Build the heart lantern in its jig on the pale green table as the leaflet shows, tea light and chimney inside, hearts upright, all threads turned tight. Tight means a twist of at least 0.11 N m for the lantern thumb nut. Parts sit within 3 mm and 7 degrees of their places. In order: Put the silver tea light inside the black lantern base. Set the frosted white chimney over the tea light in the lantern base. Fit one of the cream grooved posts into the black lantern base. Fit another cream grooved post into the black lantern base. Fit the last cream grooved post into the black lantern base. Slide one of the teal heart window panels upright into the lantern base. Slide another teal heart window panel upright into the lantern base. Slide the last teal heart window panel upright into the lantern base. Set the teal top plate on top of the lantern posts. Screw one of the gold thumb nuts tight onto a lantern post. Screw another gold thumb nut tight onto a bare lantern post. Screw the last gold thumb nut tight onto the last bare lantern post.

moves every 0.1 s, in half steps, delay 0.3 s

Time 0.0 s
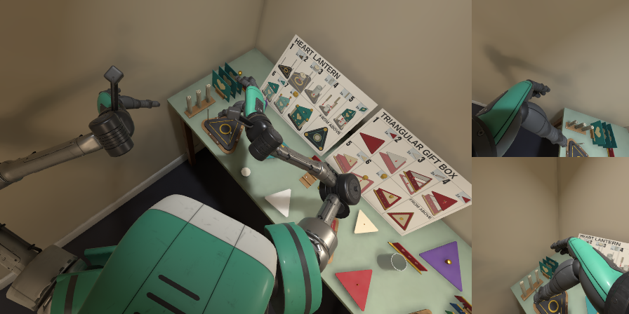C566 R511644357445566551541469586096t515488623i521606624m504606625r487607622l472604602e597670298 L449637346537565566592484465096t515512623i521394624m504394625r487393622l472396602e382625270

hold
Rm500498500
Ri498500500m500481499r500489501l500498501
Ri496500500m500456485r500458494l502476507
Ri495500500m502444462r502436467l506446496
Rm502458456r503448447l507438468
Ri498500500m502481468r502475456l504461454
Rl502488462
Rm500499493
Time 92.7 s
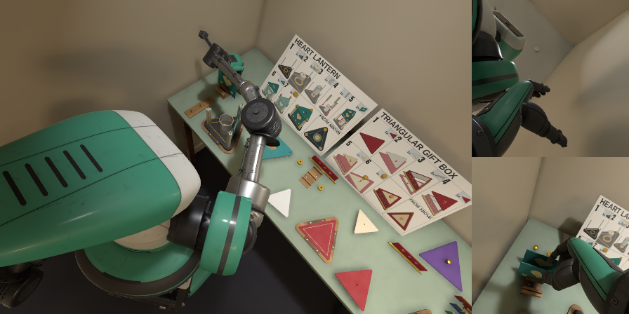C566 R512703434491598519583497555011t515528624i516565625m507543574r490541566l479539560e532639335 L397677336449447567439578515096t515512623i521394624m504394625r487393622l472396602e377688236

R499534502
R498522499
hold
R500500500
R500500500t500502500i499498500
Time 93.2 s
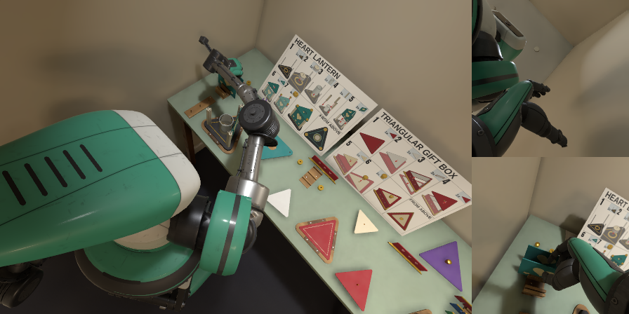C566 R512710435491598520584497555011t515528624i516565625m507543574r490541566l479539560e531642336 L397677336449447567439578515096t515512623i521394624m504394625r487393622l472396602e377688236

Rt500505500i500495500
hold
Rt500504500i500495500
Rt500504500i500495500
Rt500504500i501495500
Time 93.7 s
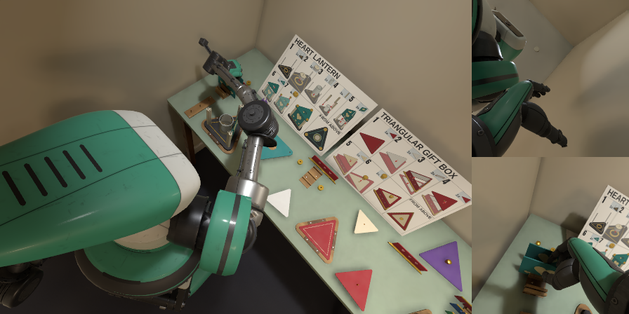C566 R512711435491598520584497555008t515530624i515564626m507543574r490541566l479539560e531643336 L397677336449447567439578515096t515512623i521394624m504394625r487393622l472396602e377688236

Rt500504500i501494500
Rt500504500i501494500
Rt500504500i500495500
Rt500504500i500496499
Rt500501500
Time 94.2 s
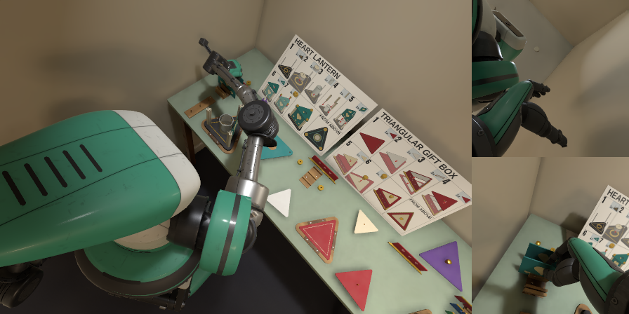C566 R512711435491598520584497555000t515536624i516556626m507543574r490541566l479539560e531643336 L397677336449447567439578515096t515512623i521394624m504394625r487393622l472396602e377688236

Rt501506498i501493498m500500499r500500499l500500499
Rt502512495i502490496m500500497r500500497l500500497
Rt502515494i502489496l501500497
R500498500m500500497r500500497
R500486500i502487495m500500497r500500497l501501497
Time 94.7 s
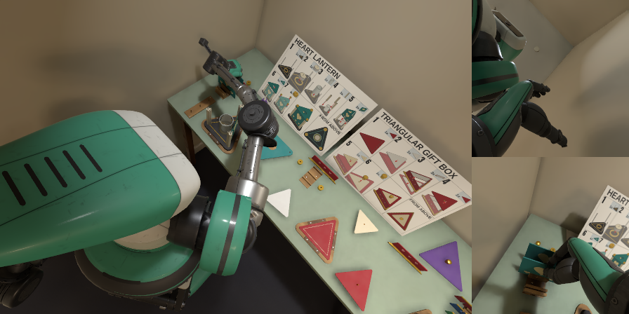C566 R512711435491598520584497555000t515537625i517550625m507543574r490541566l479539559e531643336 L397677336449447567439578515096t515512623i521394624m504394625r487393622l472396602e377688236

R500474500m500500497
R500466500
R500466500m500500497r500500497l500500498
R501468498
R501472498
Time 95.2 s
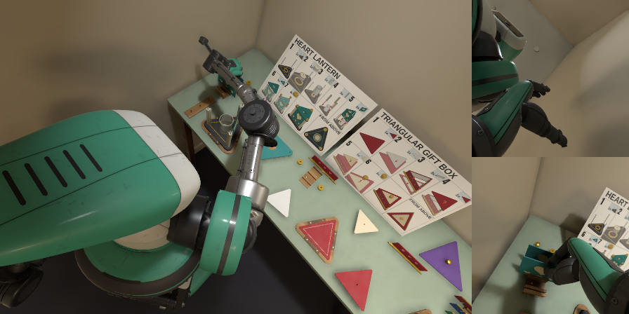C566 R512708435491598520584497554000t515539624i517551626m507543569r490540561l479540555e531641336 L397677336449447567439578515096t515512623i521394624m504394625r487393622l472396602e377688236

R500482500m500500497r500501498l500501498
hold
hold
Rm500501499r499501499l500501499
hold
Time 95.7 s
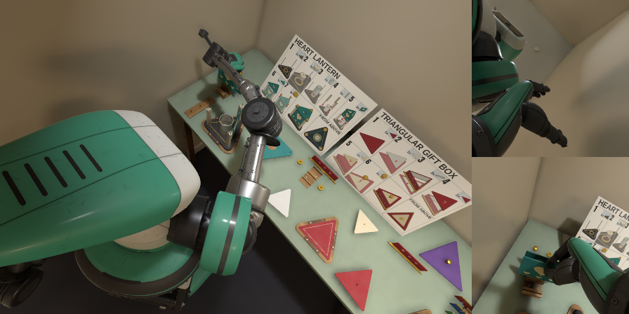C566 R512701435491598520584497555000t515539624i517551625m507543566r490540558l479540553e532638335 L397677336449447567439578515096t515512623i521394624m504394625r487393622l472396602e377688236

hold
R498484483500488500500m500501499r500501499
R498468465498476499500
R499450445500464497500
R496442432498456496500
R497436425498452496500
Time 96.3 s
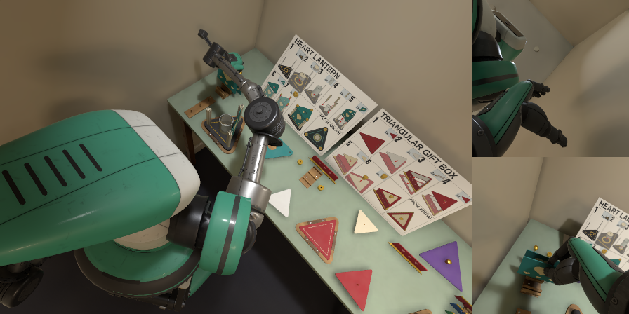C566 R512700433490598519581497559000t515539624i517551625m507545563r490542556l478542551e534637335 L397678337449447567439578515096t515512623i521394624m504394625r487393622l472396602e377688236

R495436424498450496500
R495440421500448497500e574464431
R493442420501446496500
R495446418499444494500
R493450417499444494500
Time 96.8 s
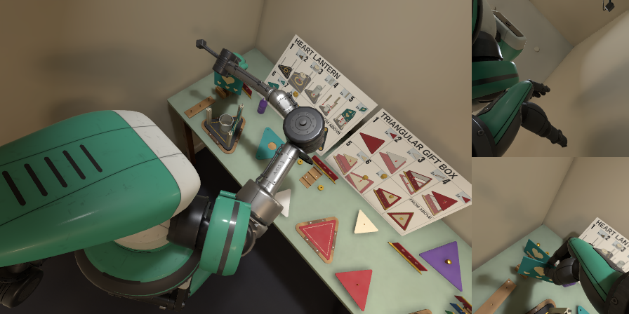C566 R511685415488598515552494585000t515539624i517551625m507545562r490542556l478542551e555625322 L397677336449446567439578515096t515512623i521394624m504394625r487393622l472396602e377688236

R493460420500446497500
R494474425500450497500e546508437
R496500451500466497500e527506460
R498522477498484499500e513508485
R498524496
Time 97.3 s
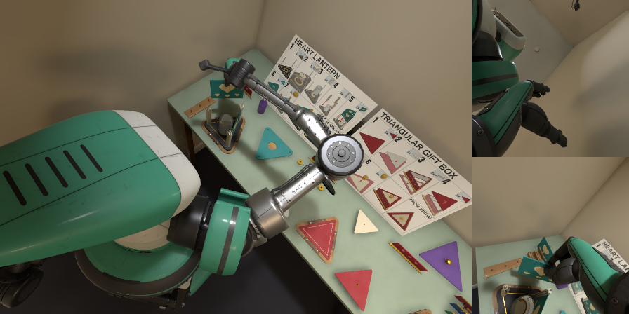C566 R510673394486599510507491599000t515539624i517551625m507545562r490542556l478542551e571622303 L397677336449446567439578515096t515512623i521394624m504394625r487393622l472396602e376688236

R499510502499498502500
R500500500
hold
hold
R497504500501500498500
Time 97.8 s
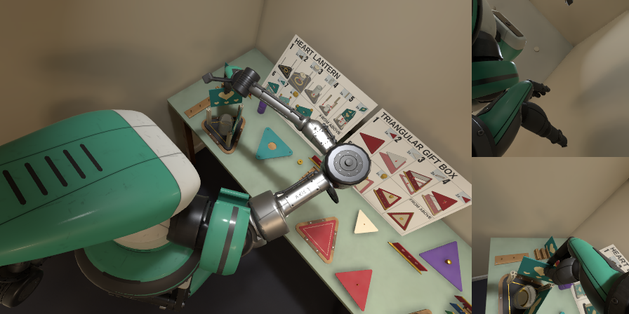C566 R509676389486599508496492600000t515539624i517551625m507545562r490542556l478542551e575624298 L397677337449447567439578515096t515512623i521394624m504394625r487393622l472396602e377688236

R497508500
R496512499501502498500
R497512497
R497512497
R498512499
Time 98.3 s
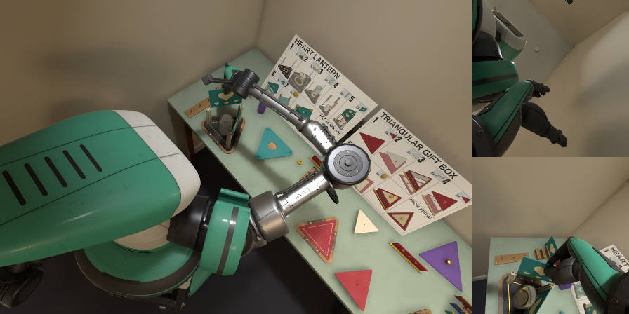C566 R509677389487599508496491599000t515539624i517551625m507545562r490542556l478542551e575624298 L397677336449447567439578515096t515512623i521394624m504394625r487393622l472396602e377688236

R496510499
R496508499
R498508499
R501510498499500502500
R504512501499500504500
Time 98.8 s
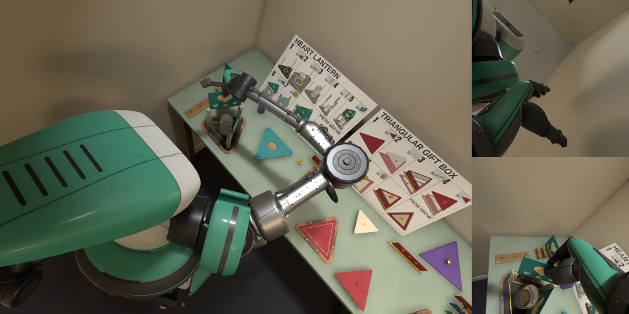C566 R508680389487599509496491599000t515539624i517551625m507545562r490542556l478542551e575625299 L397677336449447567439578515096t515512623i521394624m504394625r487393622l472396602e377688236

R506512502498500506500
R506510502498500506500
R507508501499500507500
R507508501499500507500
R509508502499500507500
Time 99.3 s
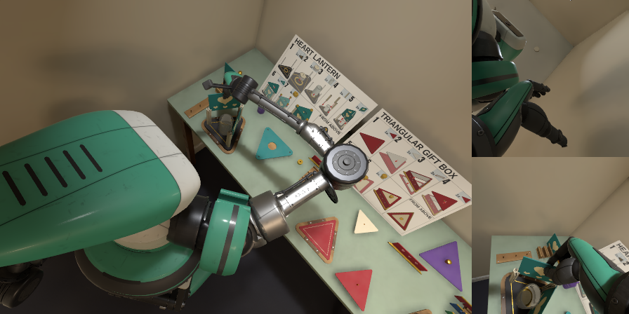C566 R508683389484598508496492600000t515539624i517551625m507545562r490542556l478542551e576627299 L397677336449447567439578515096t515512623i521394624m504394625r487393622l472396602e377688236

R506506502
R503502500
hold
hold
R499514502
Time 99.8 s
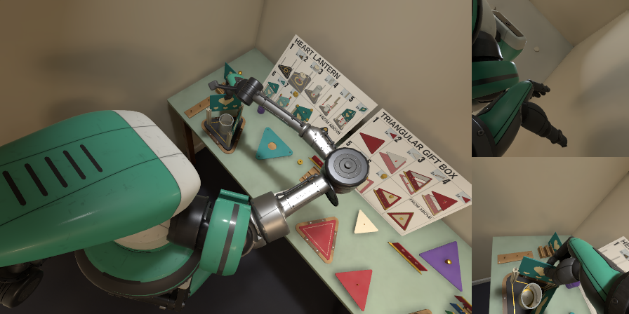C566 R510685389479598507497492600000t515539624i517551625m507545562r490542556l478542551e577629298 L397677336449447567439578515096t515512623i521394624m504394625r487393622l472396602e377688236

R499532502499500502500
R499544502
R500546500e499512507
R498548499e498510509
R498550499
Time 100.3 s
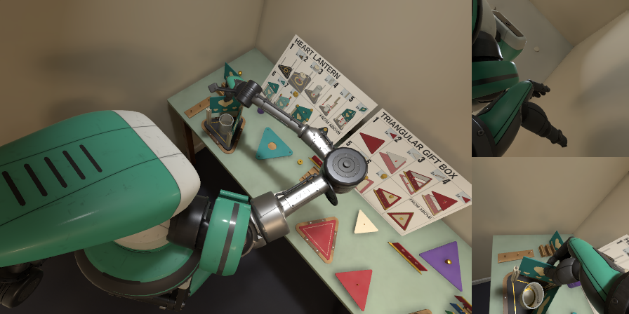C566 R510689389479597506497493600000t515539624i517551625m507545562r490542556l478542551e577630298 L397677336449447567439578515096t515512623i521394624m504394625r487393622l472396602e377688236

R498548499
R501546498
R500536500
R500526500
R500514500
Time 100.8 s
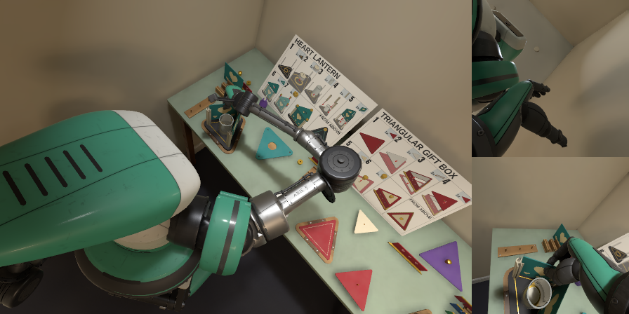C566 R509702389479597506497493600000t515539624i517551625m507545562r490542556l478542551e577634301 L397677336449447567439578515096t515512623i521394624m504394625r487393622l472396602e377688236

hold
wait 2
Rt501507498i501494498
Rt501500500i500499500
Rt500499500i500501500
Rt500498500i500501500
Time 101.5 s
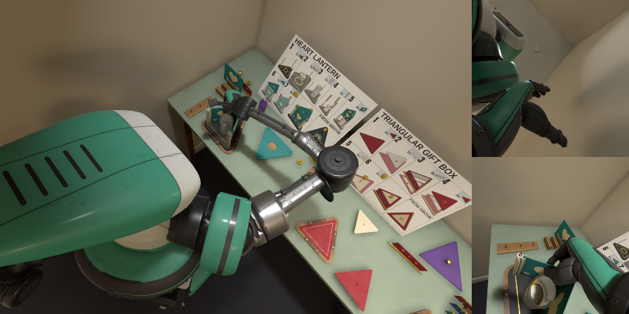C566 R510707389478597507497493600000t515539624i517551625m507545562r490542556l478542551e577637302 L397677336449447567439578515096t515512623i521394624m504394625r487393622l472396602e377688236

Rt500499500i500503500
Rt500498499i499504500
Rt501492499i498517500m500499504r500500503l500499503
Rt501488499i498520498m500498507r500499504
Rt500492500i498515498m500499508r500497504l501498506
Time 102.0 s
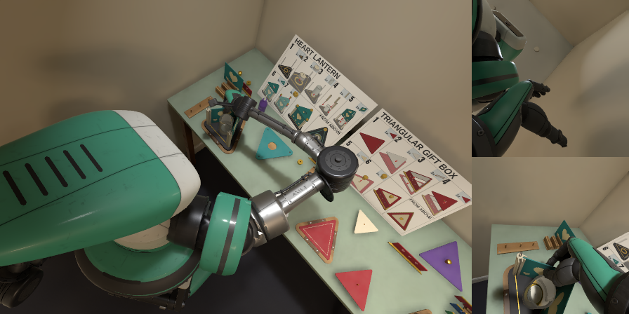C566 R510706389478597507497493600000t515536624i517551625m507545562r490542556l478542551e577637302 L397677336449447567439578515096t515512623i521394624m504394625r487393622l472396602e377688236

Rt500498501i500504500m500500506r500498505l500499504
R500488500i500498501m500500505r500499505l500500503
R500468500m500500502l500500502
R502446507500504500500m499500502r500500502e498472496
R505432519500510500500r500500502l500500502e489468504
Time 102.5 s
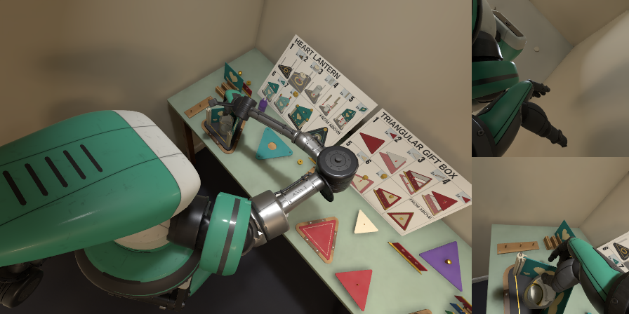C566 R510706389478597506497493600014t515526624i515568625m507544571r490540562l478540556e577637302 L397677336449447567439578515096t515512623i521394624m504394625r487393622l472396602e377688236

R509436543498524499500e477466522
R510458570497540500500m500500501l501500501
R513480588497550500500
R515490595499554502500
R516500594500554500500l500499500e435496570
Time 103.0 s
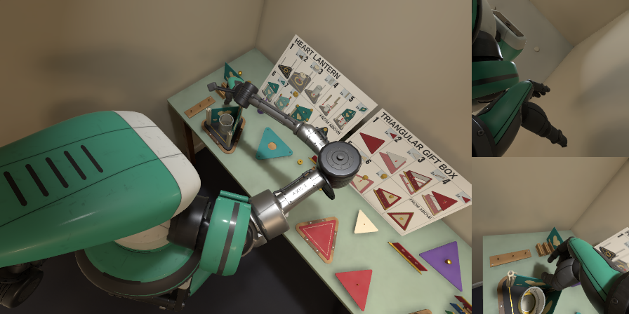C566 R511693395480598509509493599012t515528625i515566625m506543573r490540566l478540559e575631302 L397677336449447567439578515096t515512623i521394624m504394625r487393622l472396602e377688236

R515504592500556500500e422500570
R515510592498556499500e415512570
R516520594498556499500e403528571
R516528591500552500500e397540566
R514528584500548500500e386546557
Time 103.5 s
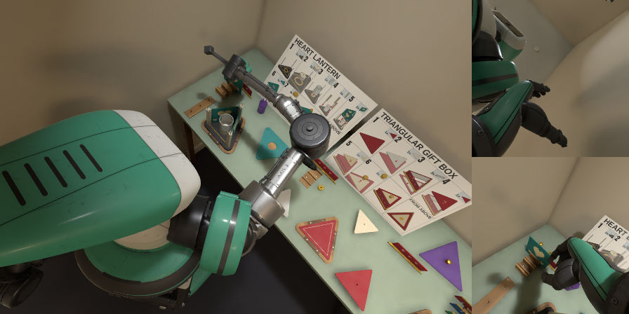C566 R515691419484598515554496584012t515528625i515566625m506543574r490540566l479539559e560629320 L397677336449446567439578515096t515512623i521394624m504394625r487393622l472396602e377688236

R509536564500538500500
R505540535501522498500
R503536513
R503520503
hold
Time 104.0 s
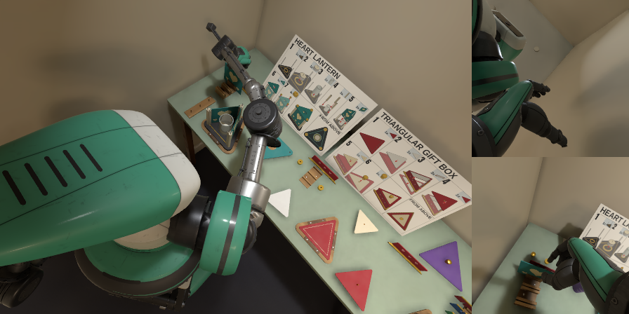C566 R518699440489598518582499557012t515528625i515566625m506543574r490540566l479539559e533639335 L397677337449447567439578515096t515512623i521394624m504394625r487393622l472396602e377688236

R500500500
hold
hold
hold
hold
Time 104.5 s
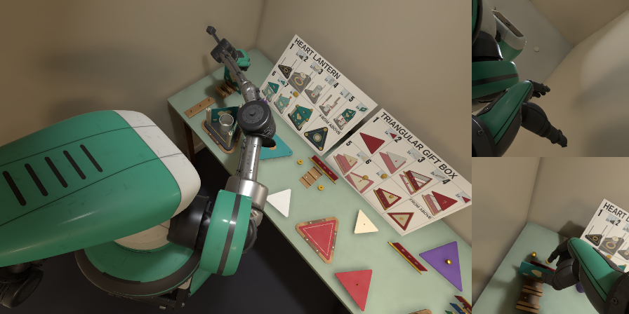C566 R519702440490598519583497556012t515528625i515566625m506543574r490540566l479539559e530643336 L397677336449447567439578515096t515512623i521394624m504394625r487393622l472396602e377688236

hold
R504520501500502500500
R506538502502502501500
R504544501502502501500
R502534501
R500520500
R498508499
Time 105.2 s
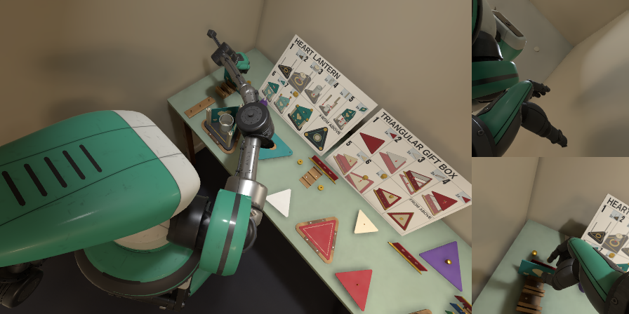C566 R519708441490598520583497555012t515528625i515566625m506543574r490540566l479539559e529646337 L397677336449447567439578515096t515512623i521394624m504394625r487393622l472396602e377688236

hold
Rt500503500i500498500
Rt499505500i500496500
Rt499505500i500496500
Rt499505500i500495500
Rt500505500i500495500
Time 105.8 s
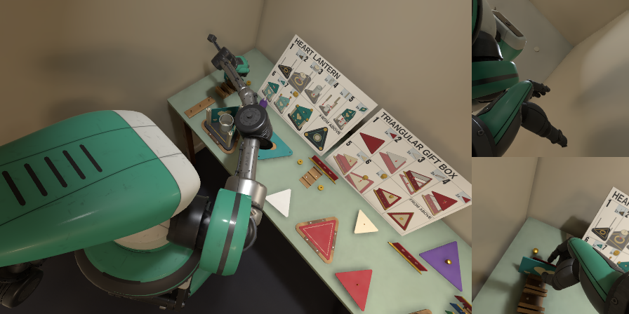C566 R520711441490597520584497555011t515528625i515566625m506543574r490540566l479539559e529648337 L397677336449447567439578515096t515512623i521394624m504394625r487393622l472396602e377688236

Rt500505500i500495500
Rt501505500i501495500
Rt500505500i500495500
Rt500505500i501495500
Rt500500499i501495500
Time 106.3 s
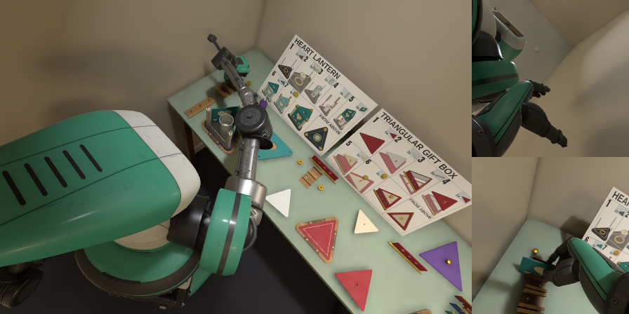C566 R520711441490597520584497555000t515536625i516559626m506543574r490540566l479539559e529648337 L397677336449447567439578515096t515512623i521394624m504394625r487393622l472396602e377688236

R502498501t500505499i500497499
R502488501t501509497i501493497m500500498r500501498l500501499
R500476500t502515495i502489495m500500497r500500497l501500497
R500466500t502516494i502491495m500500497l501501497
R500466500m500500497r500500497
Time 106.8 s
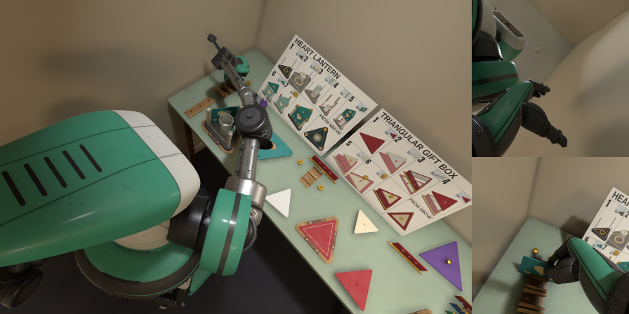C566 R520711441490597520584497555000t515538625i517553626m506543574r490540566l479539559e529648337 L397677336449447567439578515096t515512623i521394624m504394625r487393622l472396602e377688236

R500468500m500500497r500500497l501500498
R501472498t502512496m500500497l500500498
R501482498i502488495m500500497r500500497l500500498
hold
Rm500500497r500501497l500501498
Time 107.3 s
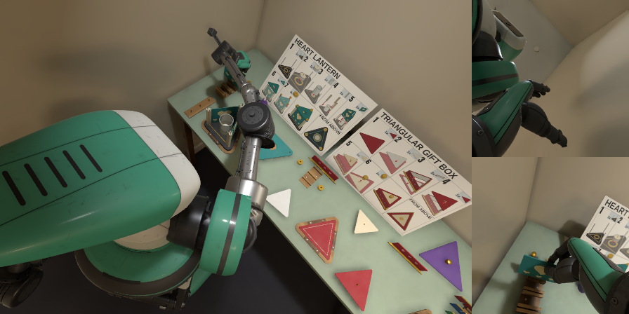C566 R520704441490597520584497555000t515542624i517554625m506543570r490540562l479540556e530645336 L397677336449447567439578515096t515512623i521394624m504394625r487393622l472396602e377688236

hold
R498496499m500500497r500501498l500501498
R493482486498500499500
R486462473498502496500m500501498r499501498e518460491
R477442458498502496500e526446487
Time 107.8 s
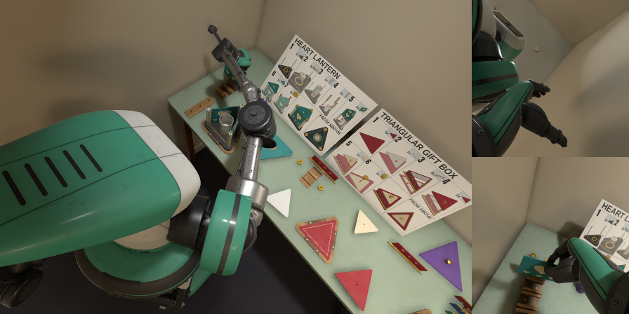C566 R520702441490597520584497555000t515542624i517554625m506544566r490541558l479541553e530644336 L397677336449447567439578515096t515512623i521394624m504394625r487393622l472396602e377688236

R472430446497502495500e529438480
R471430435497502495500t502510496r500502499l500501499e533438475
R473438426494502495500
R476446419495502496500
R478456413495502496500
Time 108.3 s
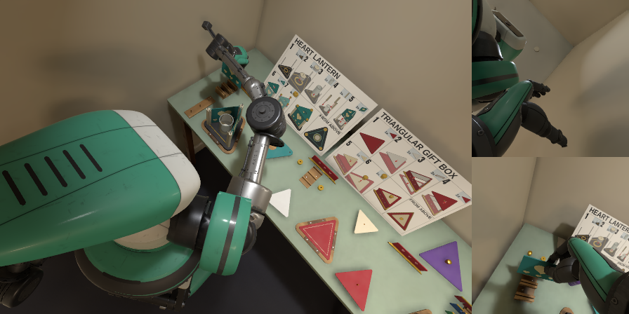C566 R516691433493598519584495554000t515542624i517554625m506545563r490542556l478541552e535634334 L397677336449446567439578515096t515512623i521394624m504394625r487393622l472396602e377688236

R481462407495500496500e536456465
R482468405495500496500e532456464
R483474404495502496500
R482476402
R483480401497502497500
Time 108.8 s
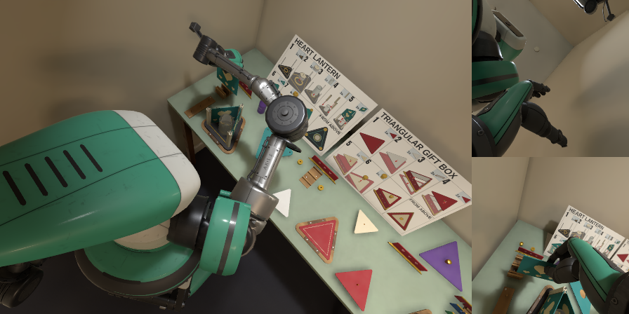C566 R510678412497599517585493553000t515542624i517554625m506545563r490543556l478542551e545621326 L397677336449446567439578515096t515512623i521394624m504394625r487393622l472396602e376688236

R485482402495502496500e523476469
R486488403e517478473
R485496411e515482476
R490514440496500499500
R494528472
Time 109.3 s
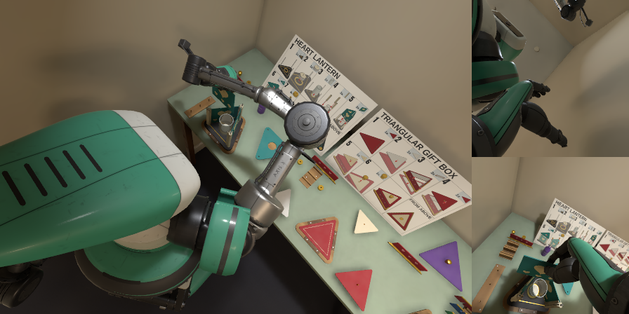C566 R506673387501599516585491552000t515542624i517554625m506545563r490543556l478542551e552614317 L397677336449446567439578515096t515512623i521394624m504394625r487393622l472396602e377688236

R498524493
hold
hold
hold
hold
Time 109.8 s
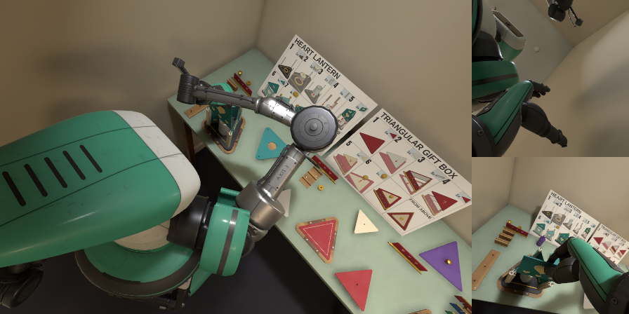C566 R504676373502599514585491552000t515542624i517554625m506545563r490543556l478542551e555612315 L397677336449447567439578515096t515512623i521394624m504394625r487393622l472396602e377688236

hold
R499502502
R497506500
R497510500501502498500
R497510500
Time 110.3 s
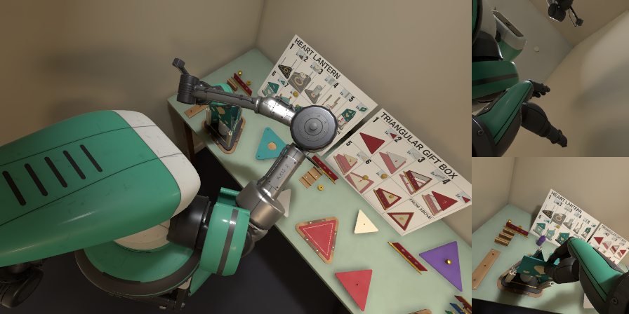C566 R504676373502599513585492552000t515542624i517554625m506545563r490543556l478542551e555612315 L397677336449447567439578515096t515512623i521394624m504394625r487393622l472396602e377688236

R497510500t503510496
R498510499
R500512500
R499510502
R497510503
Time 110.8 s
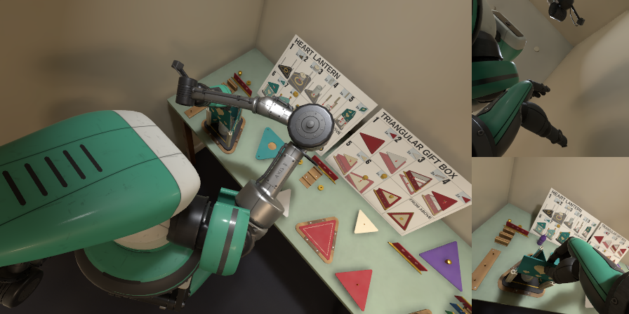C566 R503679374502599514586491551000t516542624i517553625m506545563r490543556l478542551e554613316 L397677336449447567439578515096t515512623i521394624m504394625r487393622l472396602e377688236

R497508503
R499510502502500501500
R500510500
R503510497503500503500
R504508495503500503500
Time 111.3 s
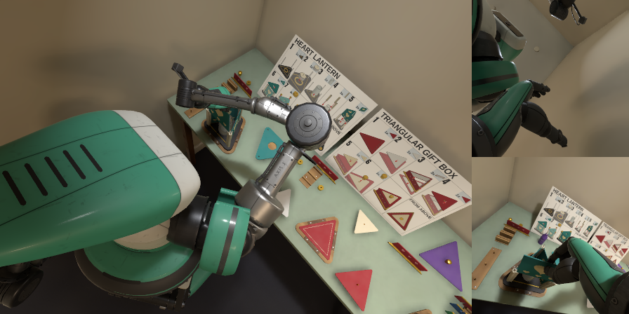C566 R502681374502599514586491551000t516542624i517553625m506545563r490543556l478542551e553614317 L397677336449447567439578515096t515512623i521394624m504394625r487393622l472396602e377688236

R504510495505500504500
R504510495505500504500
R505510494506500505500
R505508494506500505500
R505506494
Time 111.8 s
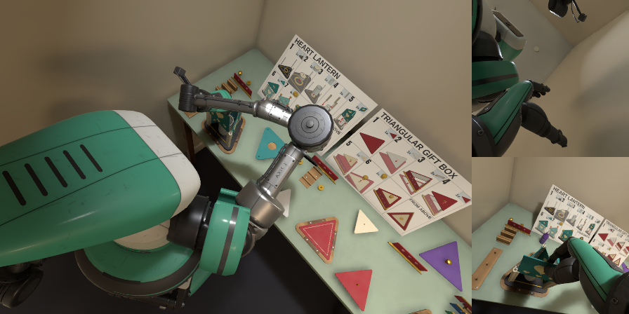C566 R503684374500599517586491551000t516542624i518553625m506545563r490543556l478542551e555616317 L397677336449447567439578515096t515512623i521394624m504394625r487393622l472396602e377688236

R503502497502500501500
hold
hold
R500516500e497500503
R501532498e496508507
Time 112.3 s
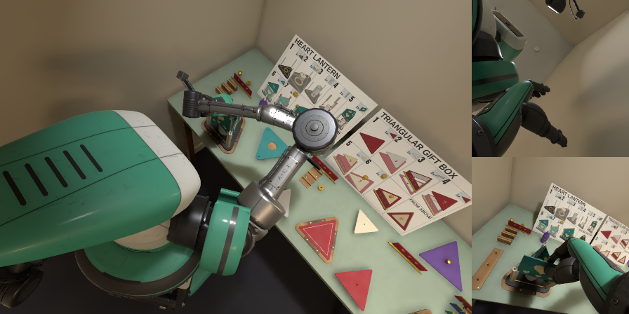C566 R504686373497598520586492550000t516542624i518553625m506545563r490543556l478542551e557617316 L397677336449447567439578515096t515512623i521394624m504394625r487393622l472396602e377688236

R500544500e495512512
R500548500
R499548502
R500550500
R500546500
